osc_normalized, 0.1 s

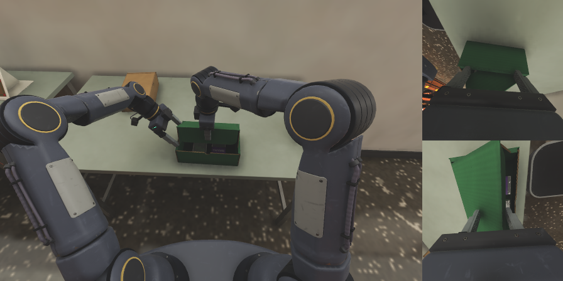R 519 10 949, 15 -1 -99, -99 7 -15, 57. L 550 136 895, -4 -58 -81, 100 -3 -3, 100. Base. Head 0 50. Camera 48 1 1449, 64 0 -77, 0 -100 0

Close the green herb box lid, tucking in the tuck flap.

[-0.013, 0.001, -0.027, 0.002, -0.030, -0.001, 0.00, 0.001, 0.003, 0.000, 0.000, 0.000, 0.000, -0.83, 0.000, 0.000, 0.000, 0.000, 0.000]
